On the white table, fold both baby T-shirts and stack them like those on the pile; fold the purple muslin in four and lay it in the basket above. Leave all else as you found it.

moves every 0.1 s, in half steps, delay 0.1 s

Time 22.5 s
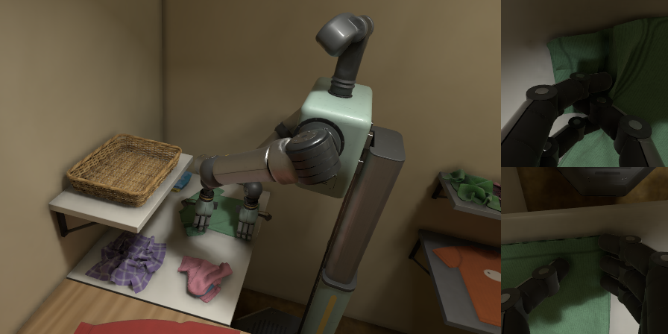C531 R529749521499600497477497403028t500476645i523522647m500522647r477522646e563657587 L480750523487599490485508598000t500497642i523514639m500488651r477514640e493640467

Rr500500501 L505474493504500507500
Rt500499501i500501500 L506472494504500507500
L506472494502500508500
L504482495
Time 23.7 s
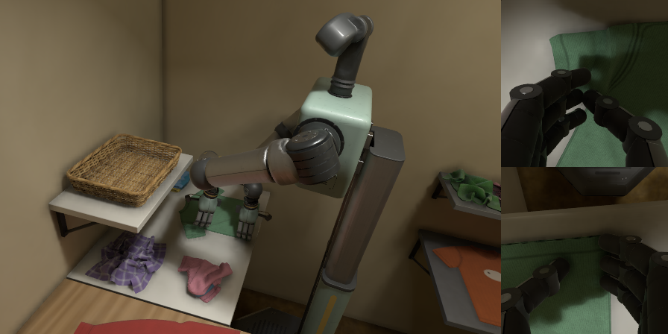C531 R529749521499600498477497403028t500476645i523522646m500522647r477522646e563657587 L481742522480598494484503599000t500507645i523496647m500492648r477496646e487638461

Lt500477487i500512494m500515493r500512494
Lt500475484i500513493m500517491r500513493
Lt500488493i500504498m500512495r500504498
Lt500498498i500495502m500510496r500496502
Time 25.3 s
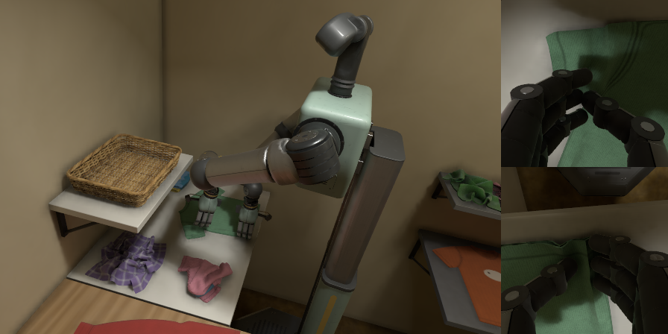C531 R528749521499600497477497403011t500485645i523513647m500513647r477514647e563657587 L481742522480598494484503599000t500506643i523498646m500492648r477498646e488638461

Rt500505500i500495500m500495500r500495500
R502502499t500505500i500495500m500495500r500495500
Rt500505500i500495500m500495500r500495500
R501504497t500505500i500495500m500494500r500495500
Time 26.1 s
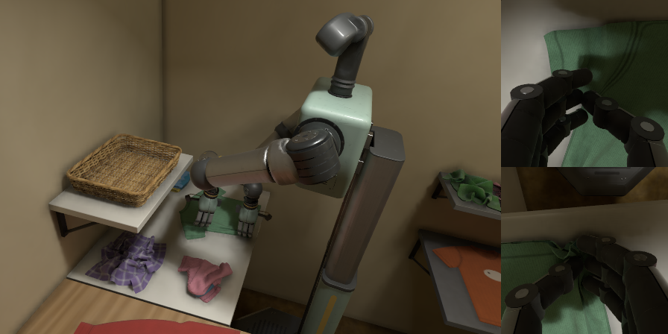C531 R528749521499600497477497403000t500490646i523502647m500507648r477503647e563657587 L481742522480598494484503599000t500506643i523498646m500492648r477498646e488638461

Rt500528484i500487493m500482492r500487493
Rt500530481i500487493m500480491r500487493
Lt500498500
Ri500496498
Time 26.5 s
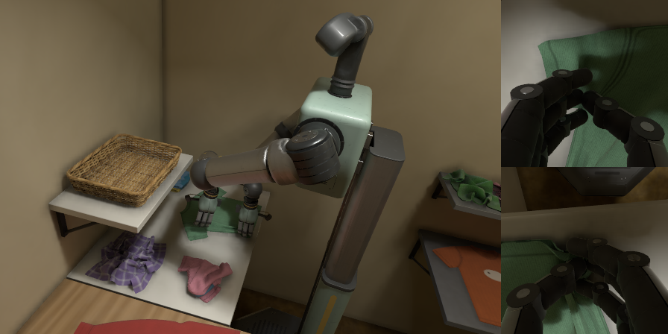C531 R528749521499600497477497403000t500493645i523492642m500509648r477493642e563657587 L481742522480598494484503599000t500506643i523498646m500492648r477498646e488638461

Rr500498499
hold
Lm500504498
Lt500499499
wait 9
Lt500502501i500495502m500501500r500495502
Lt500519507i500474507m500483505r500474507
Lt500540509i500438504m500467506r500438504
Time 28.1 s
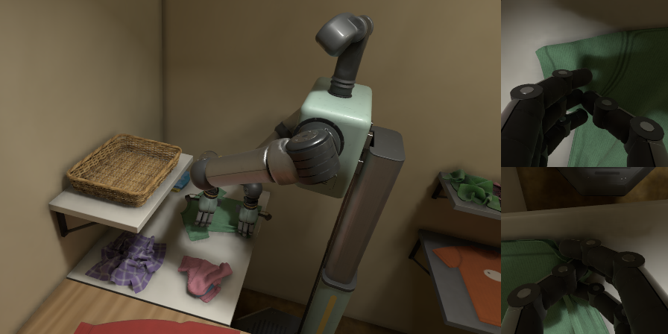C531 R528749521499600497477497403000t500494645i523488640m500510648r477490640e563657587 L481742522480598494484503599000t500506643i523497646m500492648r477497646e488638461

Lt500559503i500421491m500449502r500421491
Lt500551498i500434483m500451496r500434483
Lt500535494i500455478m500463493r500455478
Lt500521494m500480494
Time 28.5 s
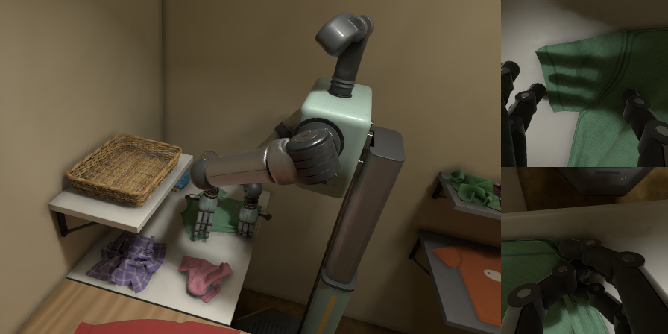C531 R528749521499600497477497403000t500494645i523488640m500510648r477490640e563657587 L481742522480598494484503599092t500555651i523422645m500445653r477422645e488638461

Lt500513495r500487490
Li500495495
Lt500504498i500497497m500500499
Lt500500499m500501499
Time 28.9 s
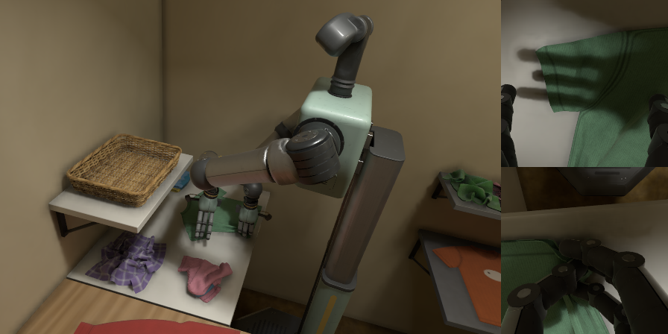C531 R528749521499600497477497403000t500494645i523488640m500510648r477490640e563657587 L481742522480598494484503599126t500575646i523400631m500425647r477398630e488638461

L500502496500496500500t500496500m500505499
L498504492499488503500t500492500m500507500
L497506490499484503500t500490500m500509500
L496506489499484503500t500489500m500510500
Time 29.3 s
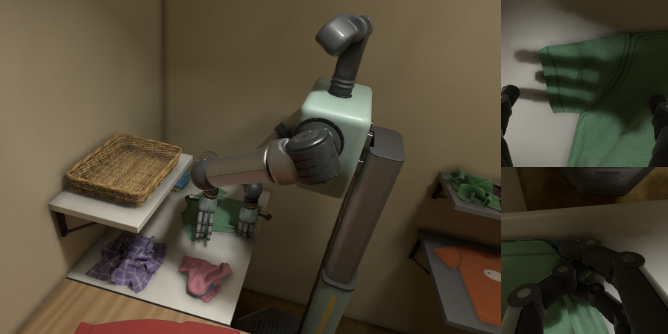C531 R528749521499600497477497403000t500494645i523488640m500510648r477490640e563657587 L481743521479598493480503598123t500572645i523398629m500431647r477398629e488638462

L496508489499484503500t500491499m500511499
Rt500527482 L497508490500484504500t500492499m500510499
L497508490500484504500t500494500m500510500
L497506490499486503500t500494500m500510500
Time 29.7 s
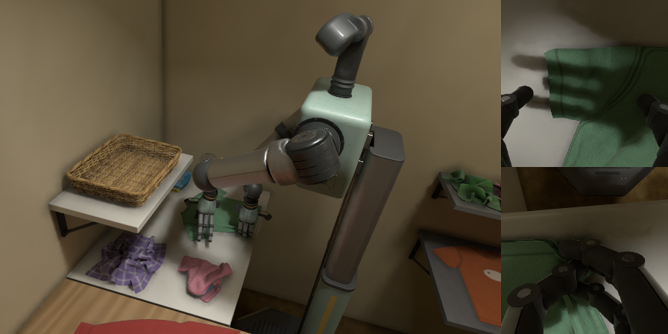C531 R528749521499600497477497403000t500494645i523488640m500510648r477490640e563657587 L480745519478597490468503595098t500560645i523398629m500444646r477398629e490640462

L498504492499490503500t500493500m500511500
Lt500492500m500512500
Lt500491500m500512500
Lt500491500m500510500
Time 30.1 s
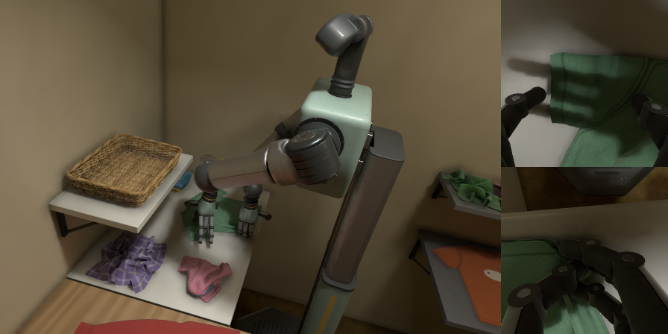C531 R528749521499600497477497403000t500494645i523488640m500510648r477490640e563657587 L479746518477597488461503592079t500553645i523398629m500457646r477398629e491641463

Lt500491500m500505500
Lt500491500m500504500
Lt500492500
Lt500491500
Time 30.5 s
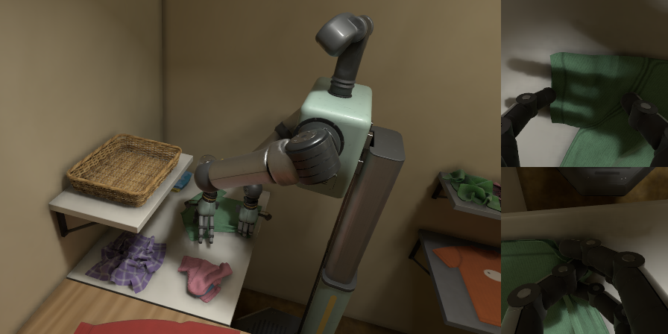C531 R528749521499600497477497403000t500494645i523488640m500510648r477490640e563657587 L479746518477597488461503592061t500544645i523398629m500465647r477398629e491641463

Lt500496500
Lt500495500
Lt500497499i500500501m500505499r500501500
Lt500499500m500501500r500499500
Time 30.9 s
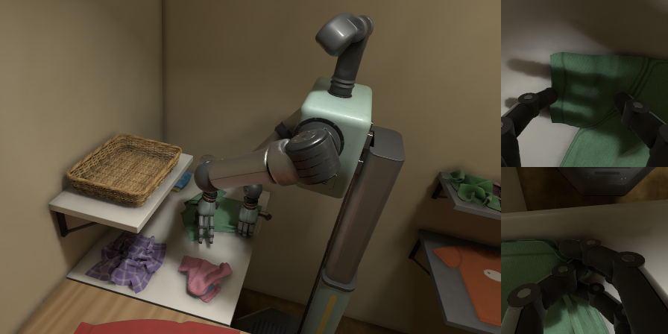C531 R528749521499600497477497403000t500494645i523488640m500510648r477490640e563657587 L479746518477597488461503592052t500537645i523398629m500467647r477398629e491641463

Lt500499500m500499500
Lt500499500
Li500498498
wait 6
L501496497
hold
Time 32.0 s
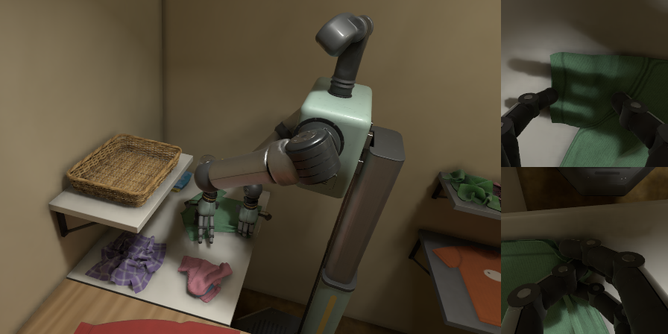C531 R528749521499600497477497403000t500494645i523488640m500510648r477490640e563657587 L479746518477597488461503592050t500535645i523399631m500467646r477397629e491641463

hold
hold
L499512505
L497524511503500501500
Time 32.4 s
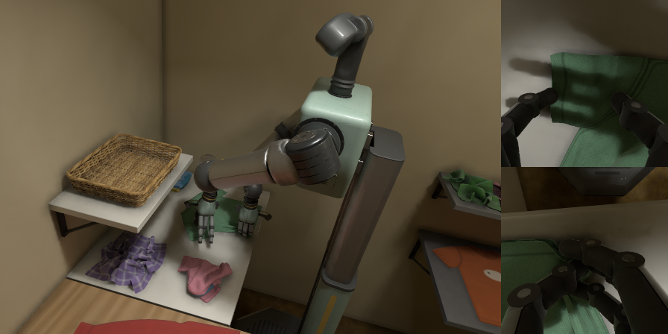C531 R528749521499600497477497403000t500494645i523488640m500510648r477490640e563657587 L479746518477597488461503592050t500535645i523399631m500467646r477397629e491641462

L500518507
hold
L502498499
hold
hold
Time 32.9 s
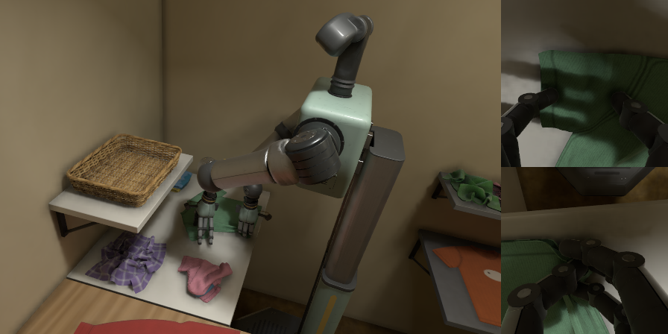C531 R528749521499600497477497403000t500494645i523488640m500510648r477490640e563657587 L478749520477597489461502592050t500535645i523399631m500467646r477397629e493642464

L499500498
L499504498
L500506496
L500504496
L500504496
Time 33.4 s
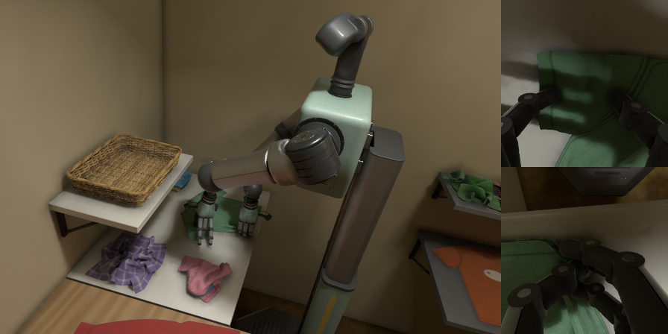C531 R528749521499600497477497403000t500494645i523488640m500510648r477490640e563657587 L478750520477597489461502592050t500535645i523399631m500467646r477397629e493642465

L501506497
L500506496
L500506496
hold
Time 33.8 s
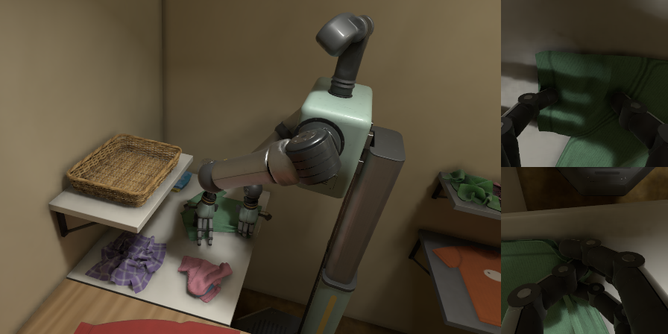C531 R528749521499600497477497403000t500494645i523488640m500510648r477490640e563657587 L478751520477597489461501592049t500534645i523399631m500467646r477397629e493642464

hold
L501504495t500501501
hold
Lt500502501
hold
Lt500499500i500498498m500501500
Lt500495500m500505500
Lt500492500m500508500
Lt500488500m500511500
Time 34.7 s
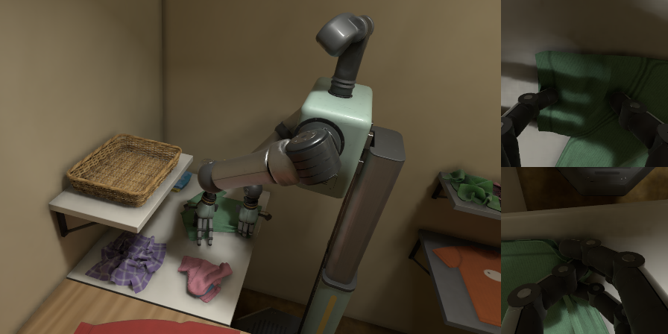C531 R528749521499600497477497403000t500494645i523488640m500510648r477490640e563657587 L478751520476597490461500592048t500534645i523400631m500468646r477397629e493642464

Lt500488500m500512500
Lt500495499i500498498m500508498r500501501
Lt500483495i500501500m500524491r500504504
Lt500473489i500503503m500536481r500506505
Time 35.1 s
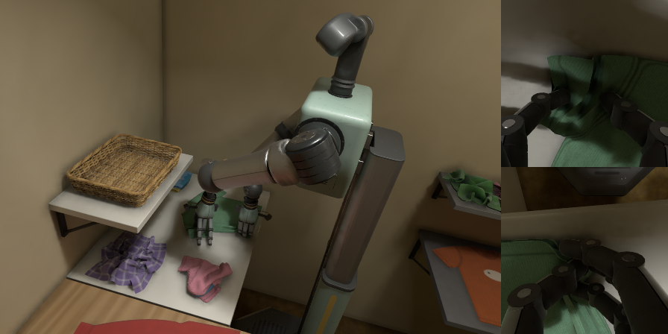C531 R528749521499600497477497403000t500494645i523488640m500510648r477490640e563657587 L478751521476597490461500592027t500525645i523400631m500480646r477397629e493642464

Lt500472488i500506504m500535480r500506505
Lt500480492i500506504m500522489r500506505
L501502497t500487495i500507505m500515494r500506505
L501504497t500491498i500507504m500509498r500507505
